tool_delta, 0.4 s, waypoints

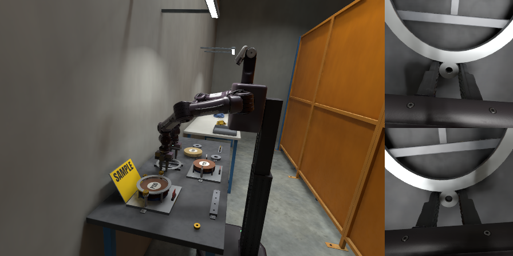R -103 598 1354, 0 100 0, -98 0 21, 27. L -145 598 1156, 0 100 0, 98 0 -21, 27. Base. Camera 624, 2 25 97, 100 -7 0

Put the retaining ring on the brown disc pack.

R500500471500500500473 L500500471500500500473 B500500500
